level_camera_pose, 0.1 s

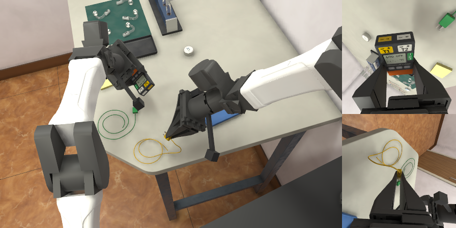R -43 673 347, -75 66 4, -66 -75 -3, 7. L -138 661 540, 23 77 60, -74 54 -40, 49. Camera 760, -5 85 52, 100 6 0
R489668337425566504434425497007 L466665385523577560426554460049

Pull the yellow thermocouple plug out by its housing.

R491668337426568506432427495000 L469669381523580555418547466039
